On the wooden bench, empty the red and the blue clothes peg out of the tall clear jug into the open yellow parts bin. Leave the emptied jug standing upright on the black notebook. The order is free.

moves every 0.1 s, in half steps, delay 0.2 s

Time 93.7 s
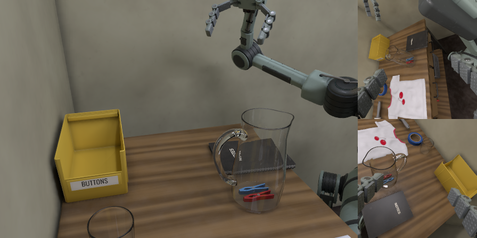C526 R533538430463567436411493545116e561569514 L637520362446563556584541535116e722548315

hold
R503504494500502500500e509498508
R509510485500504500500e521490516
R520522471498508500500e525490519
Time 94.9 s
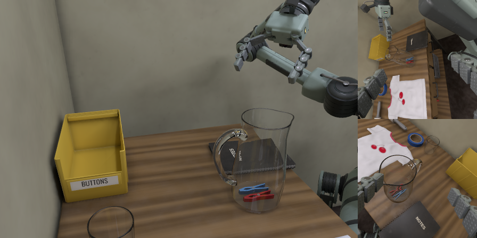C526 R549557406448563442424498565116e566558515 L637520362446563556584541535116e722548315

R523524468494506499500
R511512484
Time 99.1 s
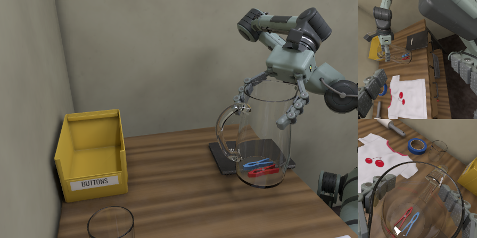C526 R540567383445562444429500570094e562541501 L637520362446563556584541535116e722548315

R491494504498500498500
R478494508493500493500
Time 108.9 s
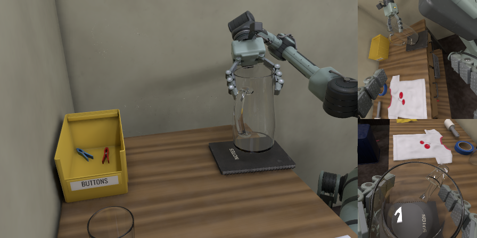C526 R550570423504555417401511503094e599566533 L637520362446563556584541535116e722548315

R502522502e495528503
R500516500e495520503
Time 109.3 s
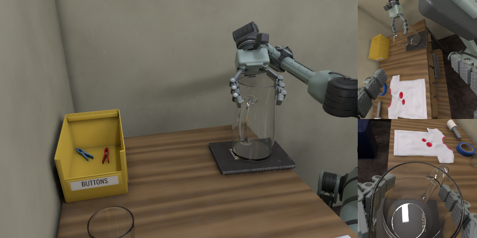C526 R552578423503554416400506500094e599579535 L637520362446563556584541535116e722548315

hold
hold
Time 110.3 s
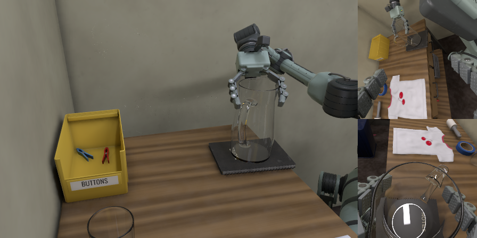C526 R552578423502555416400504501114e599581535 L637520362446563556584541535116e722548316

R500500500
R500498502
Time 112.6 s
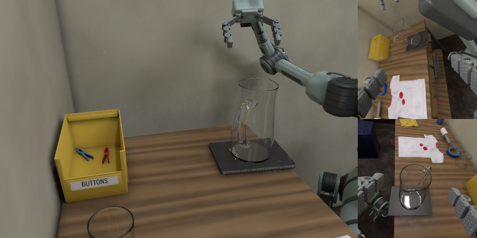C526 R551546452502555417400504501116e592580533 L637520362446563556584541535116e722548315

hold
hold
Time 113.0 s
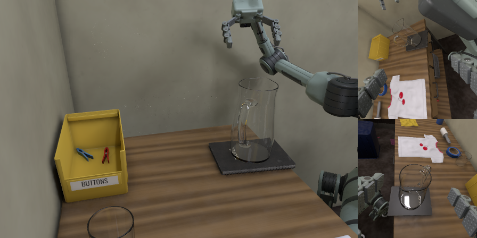C526 R551546452502555417400504501116e592580533 L637520362446563556584541535116e722548315

hold
hold
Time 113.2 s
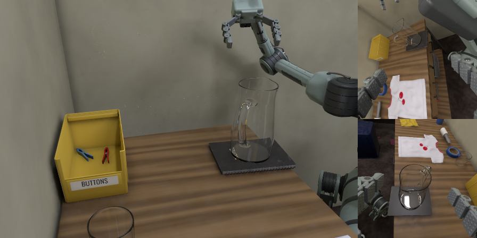C526 R551546452502555417400504501116e592580533 L637520362446563556584541535116e722548315

hold
hold
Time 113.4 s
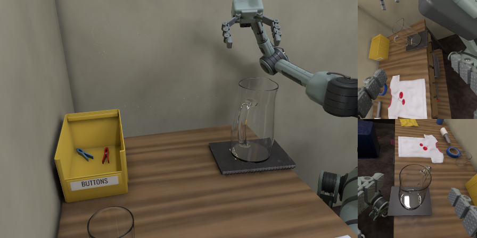C526 R551546452502555417400504501116e592580533 L637520362446563556584541535116e722548315

done
